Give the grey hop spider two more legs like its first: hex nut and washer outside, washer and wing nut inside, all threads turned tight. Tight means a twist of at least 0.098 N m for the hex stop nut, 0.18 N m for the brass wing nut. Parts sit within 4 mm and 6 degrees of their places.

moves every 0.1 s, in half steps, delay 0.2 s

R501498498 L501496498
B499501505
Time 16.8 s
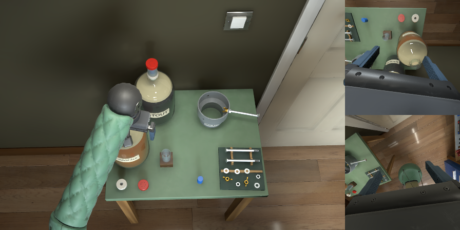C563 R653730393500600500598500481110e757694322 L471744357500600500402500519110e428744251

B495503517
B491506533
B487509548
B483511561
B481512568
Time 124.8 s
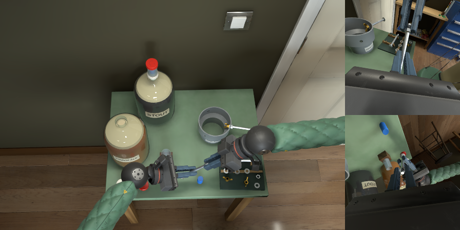C563 R530777342431571487484467407013e694745358 L522788341592534519520500402008e413756219

R503496497423580485500e490502501
R501496498420580484500
R502498499420580484500
R501498498423580485500
R503498497423580485500e492502500
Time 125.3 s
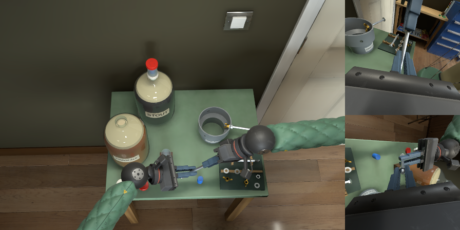C563 R530777342431571486431430482013e693745358 L522788341592534519520500402008e413756219

R503496497422580483500
R503496497422580483500
R501498498427576484500
R502498499434566488500e490504501
R502498499454548491500
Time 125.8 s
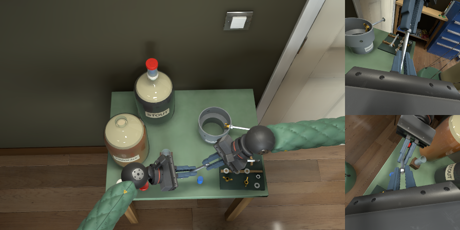C563 R530777342431571487445460573013e693745358 L522788341592534518520500402008e413755219

R503496497478522496500
hold
hold
R501498498504496501510
R501498498524476505509
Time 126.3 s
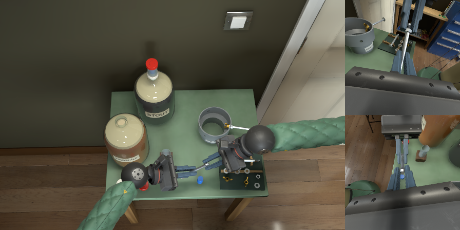C563 R530777342431571486467486593013e693744358 L522788341592534519520500402008e413756219

R501496498548452509500
R504496499566432512500
R502496499573424514500
R502498499577420515500
R502498499578420517500e496502501
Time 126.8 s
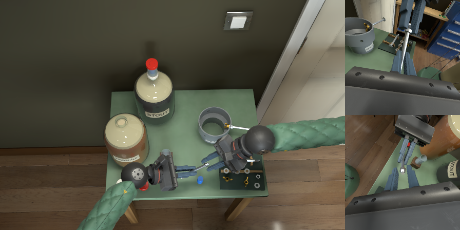C563 R530777342431571486439453564022e693745358 L522788341592534519520500402008e413756219

R503498497578420517500
R503496497580420516500
R501496498580420516500
R502496499580418516500
R502498499580418516500
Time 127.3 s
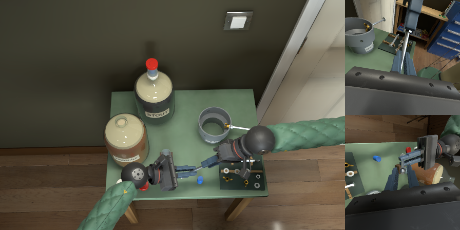C563 R530777342431571487435431469022e693745358 L522788341592534519520500402008e413756219

R502498499580420516500e496500501
R501498498580420516500
R503496497579420514500
R503496497577420515500
R502496499578418517500
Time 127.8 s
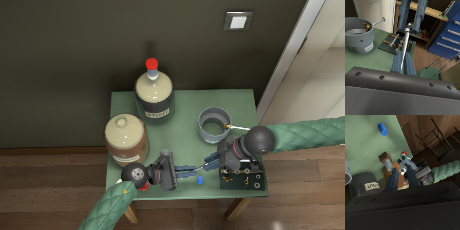C563 R529777342430571487492475404022e693744358 L522788341592534519520500402008e413756219

R502498499580418516500
R501498498580420516500e496500501
R501496498580420516500
R501496498577420515500
R504498499577420515500
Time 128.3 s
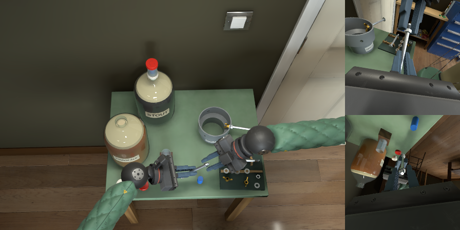C563 R529777342430570487557543431022e693745357 L522788341592534519520500402008e413756219

R504496499579420514500
R504498499580420516500
R501498498577420515500
R501498498575420515500e494502502
R501496498577420515500
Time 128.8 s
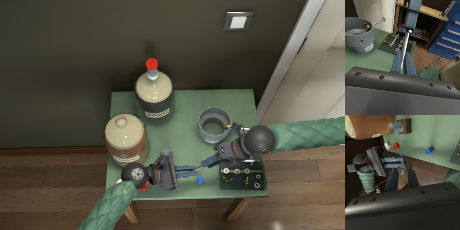C563 R530777342431571486567570524022e693746357 L522788341592534519520500402008e413756219

R502496499573428514500
R501496498562438513478
R503498497524476505500
R504498499476524495500
R502496499442558488500
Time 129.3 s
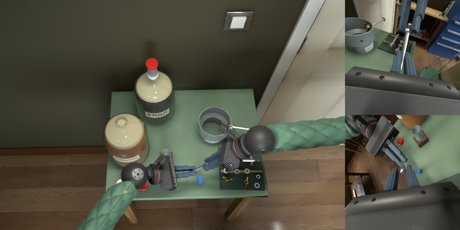C563 R529777342431571486522539590022e693745358 L522788341592534519520500402008e413756219

R502496499427574486500e496500501
R501498498423580485500
R501496498423580485500
R501496498423580485500
R502498499423580485500
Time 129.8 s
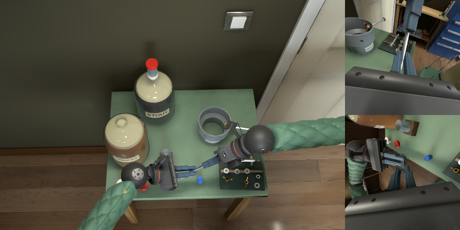C563 R529777342431571486565569531013e693745358 L522788341592534519520500402008e413756219

R502498499423580485500e496502501
R502498499423580485500
R502496499423580485500
R502496499423582485500
R502498499423582485500
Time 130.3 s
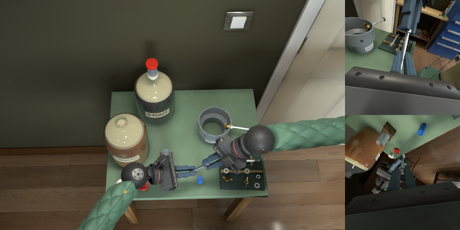C563 R529777342431571486561547437013e693745358 L522788341592534519520500402008e413756219

R501498498423580485500e496504501
R502498499423580485500
R502496499422582483500
R502498499422580483500
R501498498423582485500e496504501
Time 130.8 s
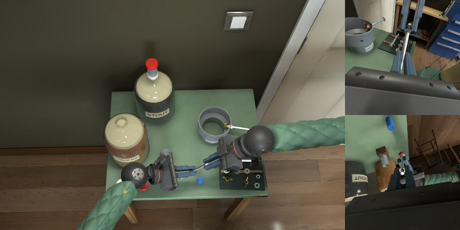C563 R529777342431571486499480402013e693745358 L522788341592534519520500402008e413756219

R503498497423580485500
R503496497420582484500
R502498499422582483500e492500502
R502498499422582483500
R501498498420582484500
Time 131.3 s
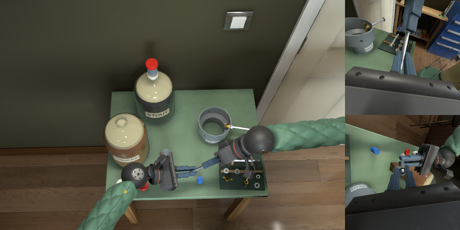C563 R529777342431571486438432461013e693746357 L522788341592534519520500402008e413756219

R501496498420582484500
R501496498423580485500e494500502
R502498499427574486500
R502498499436566488500
R502496499458544492500
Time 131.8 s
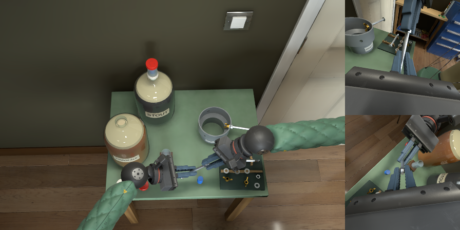C563 R529777342431571487436448557013e693745358 L522788341592534518519500402008e413756219

R501496498480522495500
hold
hold
R504498499500500500511
hold
hold
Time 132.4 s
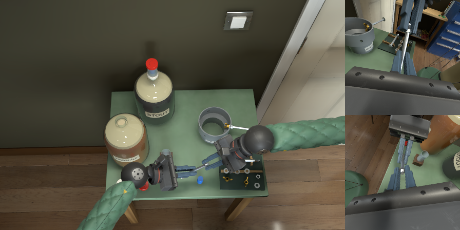C563 R529777342431571486452469582013e693745358 L522788341592534518520500402008e413756219

R501496498
hold
R506492498
R515486500
R530482502501500498500
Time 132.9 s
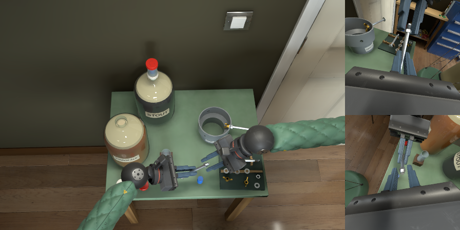C563 R529777342431571486452470582024e693745358 L522788341592534519520500402008e413756219

R548486500502500491503
R570506496505498480500
R589532491507498469500e533462492
R602556487510498457500
R609572482513498450500
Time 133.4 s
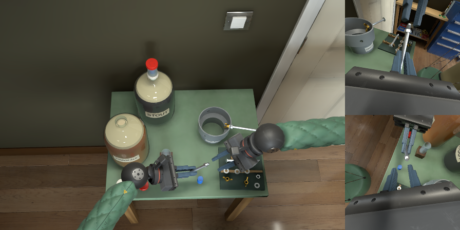C563 R541777342439578488449472581027e699741356 L522788341592534519520500402008e413756219

R613578481511496447500
R614578483511496447500
R608578485510498449500e498474501
R598576486510498455500
R571562487507498467500
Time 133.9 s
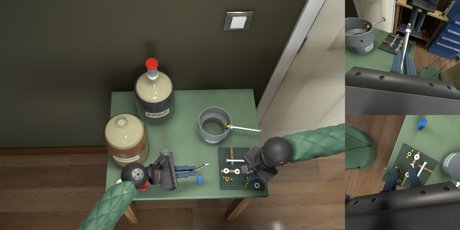C563 R569796338478597496438489578027e706731354 L522788341592534519520500402008e413756219

R545552491504498478500
R522532496503500489500
R508518498501500496500
R503506497
hold
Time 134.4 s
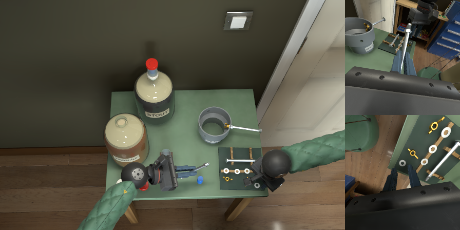C563 R582810337499600500436499577027e705730355 L522788341592534519520500402008e413756219

hold
R500508500
R500520500
R502532499
R502536499502500499500e485518505
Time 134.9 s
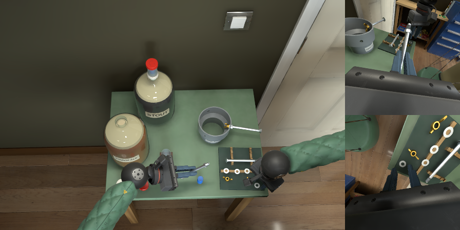C563 R582812337500600500436500577027e705731355 L522788341592534519520500402008e413756219

R502532499
R499520498
R501514498
hold
hold
